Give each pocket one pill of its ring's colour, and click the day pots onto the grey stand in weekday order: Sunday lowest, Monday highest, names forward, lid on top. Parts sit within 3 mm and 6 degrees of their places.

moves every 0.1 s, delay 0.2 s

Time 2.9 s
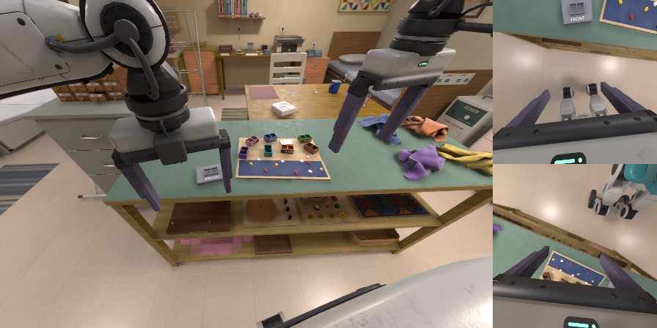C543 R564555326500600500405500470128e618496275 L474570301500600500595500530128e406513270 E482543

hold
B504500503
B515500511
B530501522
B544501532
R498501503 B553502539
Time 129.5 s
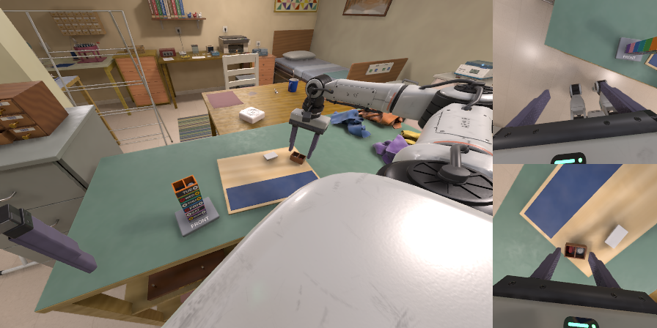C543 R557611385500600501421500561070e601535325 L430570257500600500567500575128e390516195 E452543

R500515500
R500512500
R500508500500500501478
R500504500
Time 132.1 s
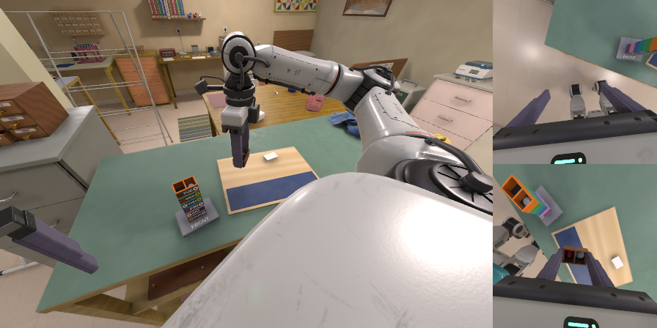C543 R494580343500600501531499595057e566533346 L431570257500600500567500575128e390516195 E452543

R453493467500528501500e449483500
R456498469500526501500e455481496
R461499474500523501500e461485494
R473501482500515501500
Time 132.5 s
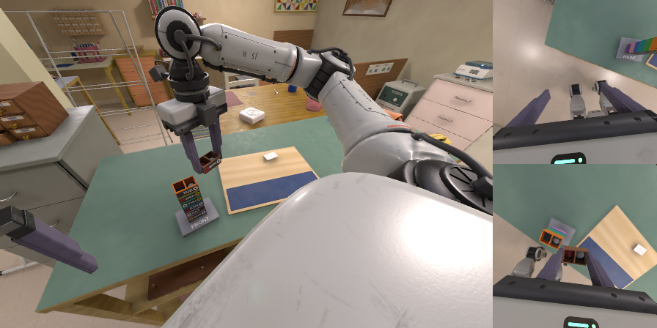C543 R473573328501600501568499573057e542525349 L431570257500600500567500575128e390516195 E452543

R486502491499508501500
R495504497499504501500
R499506499
hold
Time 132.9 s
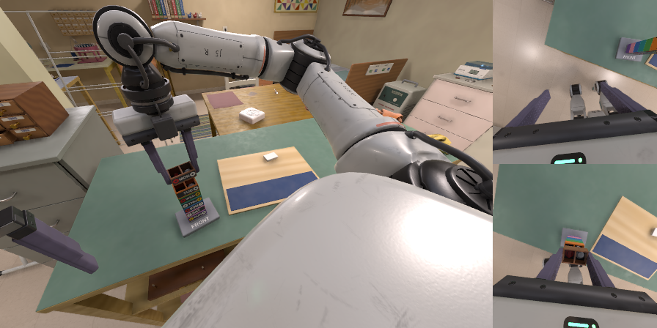C543 R461574320501600500584499555057e529521347 L431570257500600500567500575128e390516195 E452543

hold
hold
R500505500
R500510500
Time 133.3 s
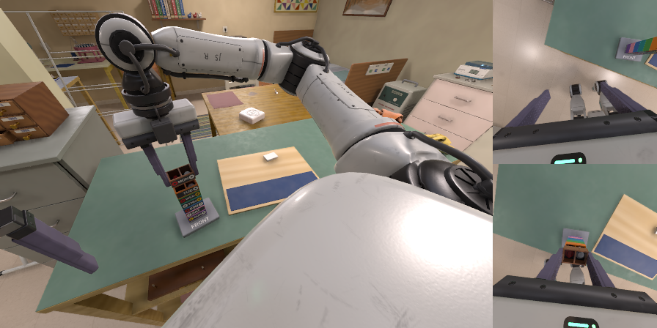C543 R461575319500600500584500554057e529522347 L430570257500600500567500575128e390516195 E452543

R500510500
R500508500
R501508500
R501511501
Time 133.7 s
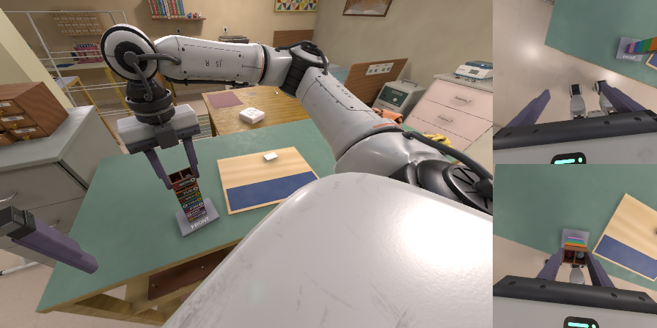C543 R461578319500600500584500554057e529524347 L430570257500600500567500575128e390516195 E452543

R501517501500500499500
R502524501499500497500
R502519501499499498500
R502511501
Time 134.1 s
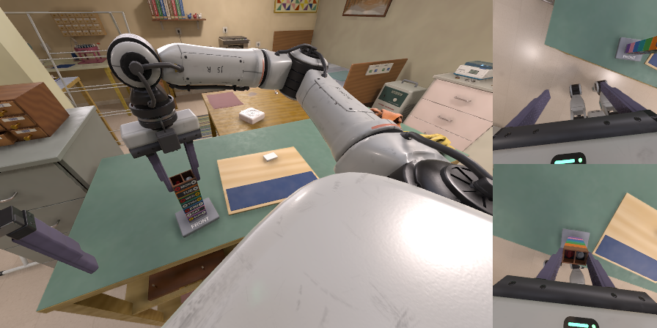C543 R460581320500600500584500554057e529525348 L430570257500600500567500575128e390516196 E452543

R501505501500500499500
R500501500500500500500
R500499500
R500498500
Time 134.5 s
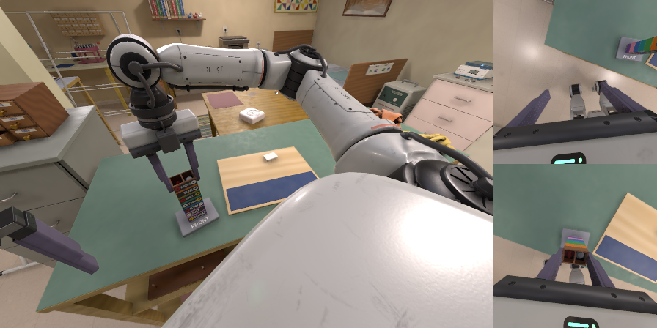C543 R461581320500600500584500554057e529525347 L430571257500600500567500575128e390516195 E452543

hold
hold
R500498500501500500513
hold
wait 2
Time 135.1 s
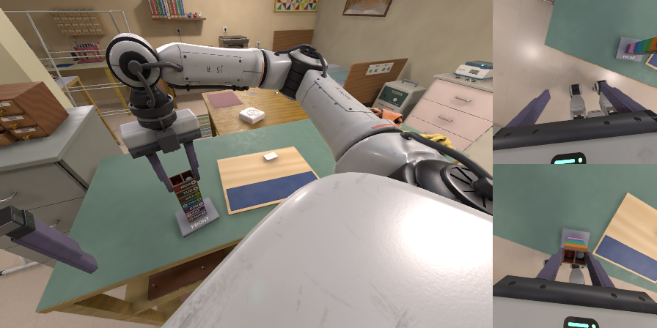C543 R461580319500600500584500554057e529525347 L430570257500600500567500575128e390516195 E452543

hold
hold
R500497500
R501490500
